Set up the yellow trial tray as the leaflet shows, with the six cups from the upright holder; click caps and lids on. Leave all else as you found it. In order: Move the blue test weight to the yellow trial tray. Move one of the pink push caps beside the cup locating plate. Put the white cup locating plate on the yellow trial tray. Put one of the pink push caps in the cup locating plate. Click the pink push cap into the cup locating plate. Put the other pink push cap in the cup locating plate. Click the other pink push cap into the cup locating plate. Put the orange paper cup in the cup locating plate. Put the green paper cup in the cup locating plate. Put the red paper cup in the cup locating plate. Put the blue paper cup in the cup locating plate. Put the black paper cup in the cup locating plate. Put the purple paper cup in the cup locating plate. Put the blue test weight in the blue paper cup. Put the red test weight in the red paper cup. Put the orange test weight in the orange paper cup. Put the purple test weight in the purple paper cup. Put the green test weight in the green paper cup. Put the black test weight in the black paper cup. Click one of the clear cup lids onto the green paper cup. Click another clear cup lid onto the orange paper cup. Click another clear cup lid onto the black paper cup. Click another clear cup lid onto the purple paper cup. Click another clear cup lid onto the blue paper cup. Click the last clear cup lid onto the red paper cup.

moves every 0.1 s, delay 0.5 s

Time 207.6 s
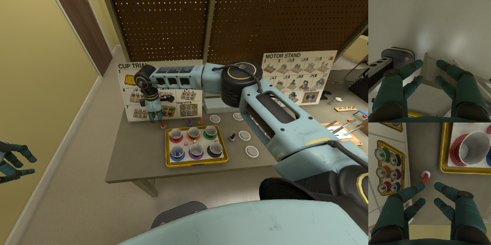C552 R467621350500600498514498401016t519484631i519516631m481517631r481483631e537552320 L372603284500600500453500588024t519520631i519480631m481480631r481520631e375553207 E482552

hold
R502508501t500497500i500503500m500503500r500497500
R503517501
R503523501
R502522500
R502515499
hold
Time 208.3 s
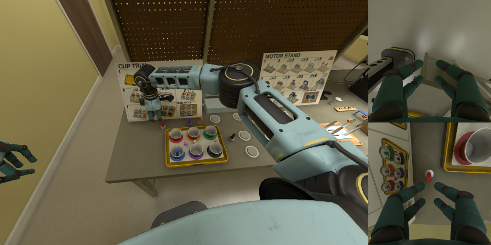C552 R466621351500600500514500401016t519484631i519516631m481517631r481483631e535552319 L372603284500600500453500588024t519520631i519480631m481480631r481520631e374553207 E482552

hold
hold
Rt500504500i500496500m500495500r500505500
hold
Rt500504500r500505500
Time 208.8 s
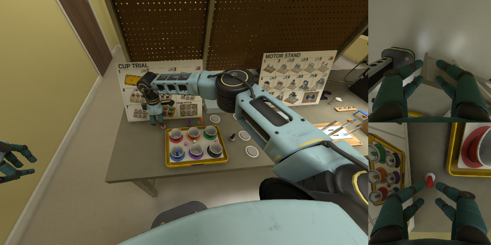C552 R467630352500600500514500401022t519481631i519519631m481519631r481480631e534557319 L372603284500600500453500588024t519520631i519480631m481480631r481520631e374553207 E482552

Rt500504500i500496500m500495500r500505500
Rt500504500i500496500m500496500r500504500
Ri500496500
Rt500502499i500497499m500496499r500504498
Rt500506497i500491496m500491496r500510496
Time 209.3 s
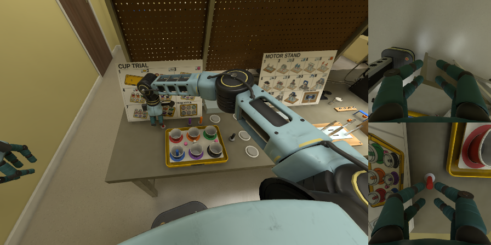C552 R467630352500600500514500401016t519484631i519516631m481516631r481484631e534557319 L372603284500600500453500588024t519520631i519480631m481480631r481520631e374553207 E482552

Rt500509495i500485493m500486493r500515493
Rt500509496
R501497500t500509497i500485494
R502488499
R503476498
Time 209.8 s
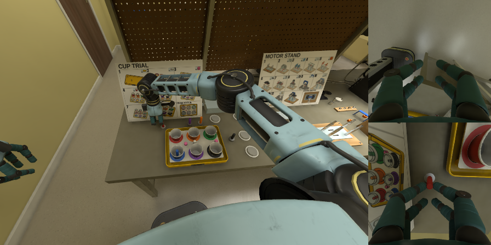C552 R467630352500600500514500401010t519487631i519513631m481510631r481490630e534557319 L372603284500600500453500588024t519520631i519480631m481480631r481520631e374553207 E482552

R508463492
R515456484e524471505
R524459474
R532467466
R537478461
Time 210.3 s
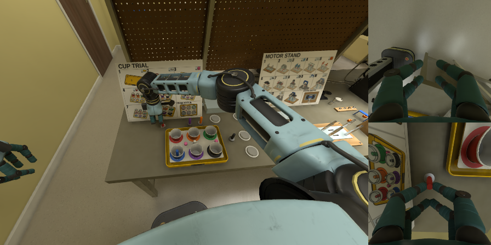C552 R467627352500600500514500401007t519489630i519512630m481506628r481495628e535555319 L372603284500600500453500588024t519520631i519480631m481480631r481520631e374553207 E482552

R538486460
R532496467
R523504476
R513506486
hold
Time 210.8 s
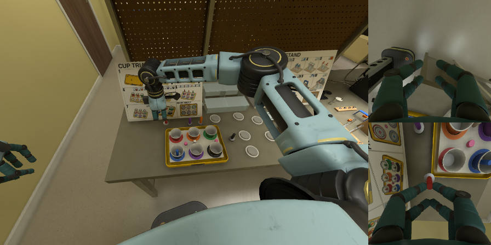C552 R475611343499600501514501401007t519489630i519512630m481506628r481495628e546545321 L372603284500600500453500588024t519520631i519480631m481480631r481520631e374553207 E482552

hold
hold
hold
hold
hold
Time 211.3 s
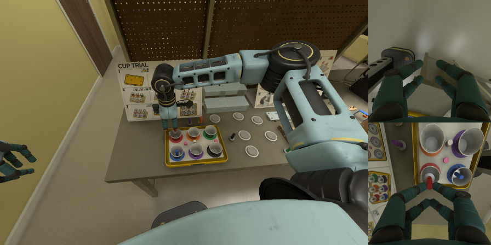C552 R485611331499600500514500401007t519489630i519512630m481506628r481495628e560542321 L372603284500600500453500588024t519520631i519480631m481480631r481520631e374553207 E482552

R501510499
R501520499
R501530499
R501534500
R501533500
R501527499
R501517498
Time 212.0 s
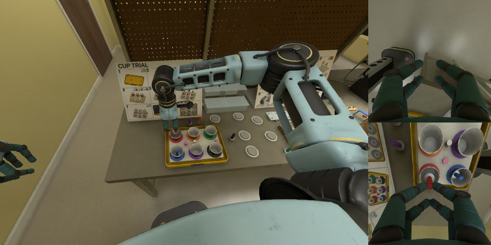C552 R485613331500600500514500401007t519489630i519512630m481506628r481495628e560542321 L372603284500600500453500588024t519520631i519480631m481480631r481520631e374553207 E482552

hold
hold
hold
hold
Rt500504498i500492497m500495498r500505498
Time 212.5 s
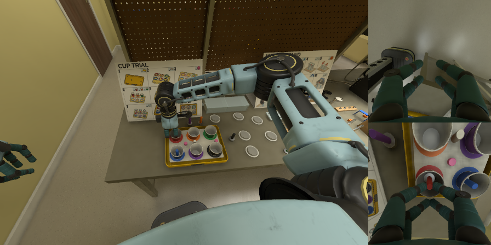C552 R485626331500600499514499401007t519489630i519512630m481506628r481495628e558548322 L372603284500600500453500588024t519520631i519480631m481480631r481520631e374553207 E482552

R501498500t500499500i500499500m500501500r500501500
R501493500t500498500i500502500m500502500r500498500
R502486501t500497500i500504500m500503500r500497500
R506479503
R513476508
R526482519m500504501r500495501
R538491531t500499501m500505502r500494502e527495496
R547499538m500505502r500494502
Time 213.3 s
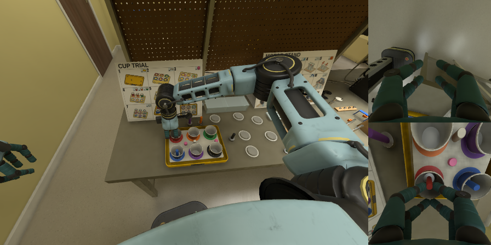C552 R485626331500600500514500401010t519487630i519513631m481508629r481494629e558549322 L372603284500600500453500588024t519520631i519480631m481480631r481520631e374553207 E482552

R550503541m500504501r500495501
R551505540t500499500m500503501r500497501
R549504539501501499500i500500501
R542503533
R532502525
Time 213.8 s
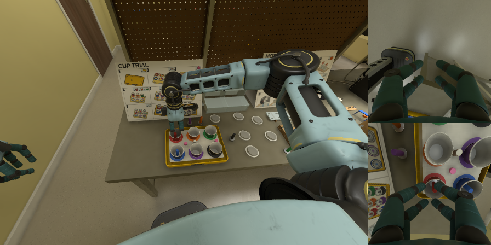C552 R493619337500600500514500401015t519485630i519516631m481512629r481489630e566546321 L372603284500600500453500588024t519520631i519480631m481480631r481520631e374553207 E482552

R519501514
hold
hold
hold
hold
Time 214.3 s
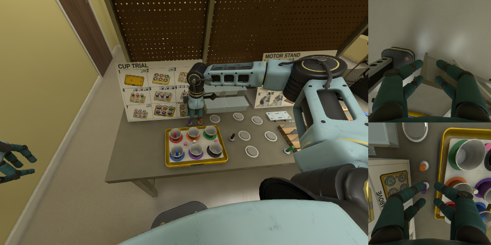C552 R514621355500600500514500401017t519483631i519516631m481516631r481484631e579548318 L372603284500600500453500588024t519520631i519480631m481480631r481520631e374553207 E482552

hold
hold
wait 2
R500500499
hold
hold
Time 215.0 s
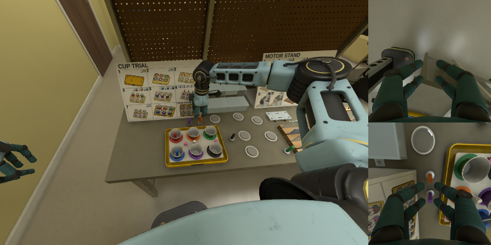C552 R518621358500600500513500401017t519483631i519516631m481516631r481484631e580548317 L372603284500600500453500588024t519520631i519480631m481480631r481520631e374553207 E482552

hold
R500509499t500497500i500503500m500503500r500497500
R500518498
R500523498m500503500
R501522499500499501500
R501515499
hold
R501501499500500500500
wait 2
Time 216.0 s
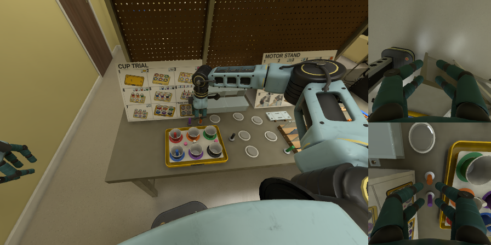C552 R518626358500600500513500401022t519481631i519519632m481519631r481481631e579550318 L372603284500600500453500588024t519520631i519480631m481480631r481520631e374553207 E482552

Rt500505500i500494500m500495500r500505500
hold
Rt500505500i500494500m500495500r500505500
Rt500505500i500496500m500495500r500505500
Rt500503499i500495498m500496498r500504498
Rt500506497i500489495m500490496r500510496
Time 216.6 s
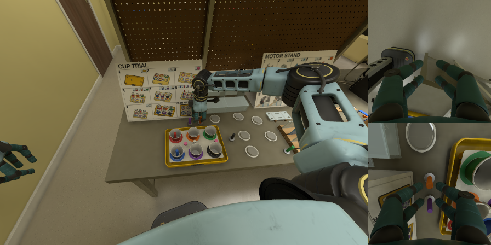C552 R518630358500600500514500401022t519480631i519519632m481519631r481481631e579552318 L372603284500600500453500588024t519520631i519480631m481480631r481520631e374553207 E482552

Rt500509496i500483493m500486494r500514494
Rt500509496i500484493m500487495r500513495
R501498499t500510496i500484493r500509496
R500488499
R500476497e501487499
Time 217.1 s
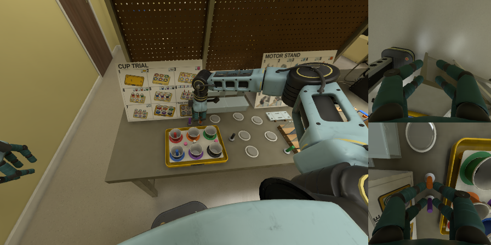C552 R518630358500600500514500401010t519487631i519513631m481512630r481488630e579552318 L372603284500600500453500588024t519520631i519480631m481480631r481520631e374553207 E482552

R496463490
R493457481
R487459469
R483467460
R480478453
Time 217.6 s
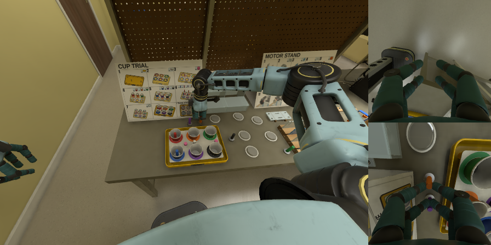C552 R518628358500600500514500401007t519488630i519511631m481506628r481494628e579551318 L372603284500600500453500588024t519520631i519480631m481480631r481520631e374553207 E482552

R479486451
R483496459
R488503471
R494505484
hold
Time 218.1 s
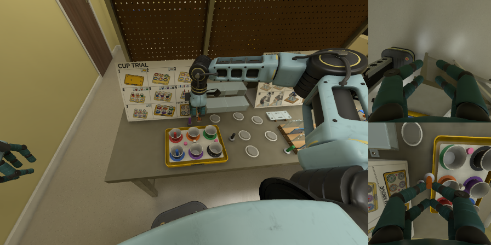C552 R513611347500600501514501401007t519488630i519511631m481506628r481494628e582543316 L372603284500600500453500588024t519520631i519480631m481480631r481520631e374553207 E482552

hold
R501500499
hold
hold
hold
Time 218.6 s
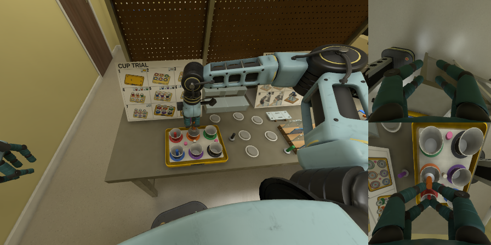C552 R506610333500600500514500401007t519488630i519511631m481506628r481494628e580542316 L372603284500600500453500588024t519520631i519480631m481480631r481520631e374553207 E482552

R501510499
R501521498
R501531498
R500534499
R501532499
R501527499e494508503
R501517499
hold
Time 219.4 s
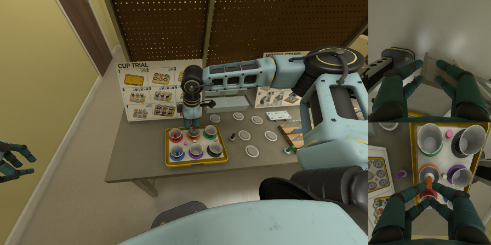C552 R506615333500600500514500401007t519488630i519511631m481506628r481494628e579544317 L372603284500600500453500588024t519520631i519480631m481480631r481520631e374553207 E482552

hold
hold
hold
Rt500505498i500492497m500496498r500504498
Rt500499500i500499500m500501500r500501500
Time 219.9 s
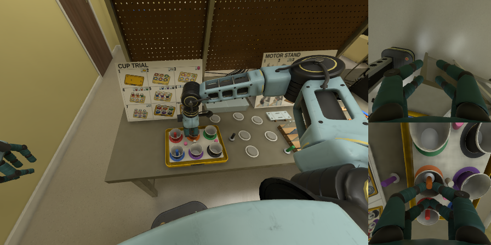C552 R506627333500600500514500401007t519488630i519511631m481506628r481494628e577548318 L372603284500600500453500588024t519520631i519480631m481480631r481520631e374553207 E482552

R501499499t500498500i500502500m500502500r500498500
Rt500497500i500503500m500503500r500497500
hold
Rm500501500
R501498500i500503501
R501493500t500497501i500504501
